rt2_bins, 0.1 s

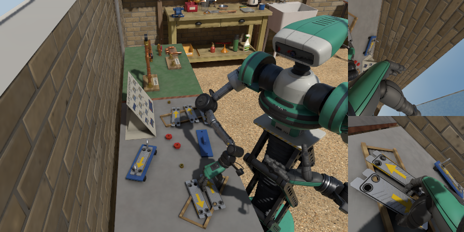R 402 -80 22, 2 -1 -100, 91 -41 2, 53, tips 15 12 124, 24 81 125, 6 81 125, -10 40 66, -21 39 60. L 394 210 448, 8 -64 77, -62 57 54, 96, tips 15 12 123, 21 -106 124, 4 -106 125, -13 -107 122, -28 -104 102. Base. Camera 1022 481 1028, -48 -66 -58, -80 60 -2

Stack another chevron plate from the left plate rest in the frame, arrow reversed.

0 128 128 128 128 128 128 151 128 132 128 128 128 128 128 127 128 128 128 127 128 129 127 128 128 128 128 128 128 0 128 128 128 128 128 128 128 128 128 128 128 128 128 128 128 128 128 128
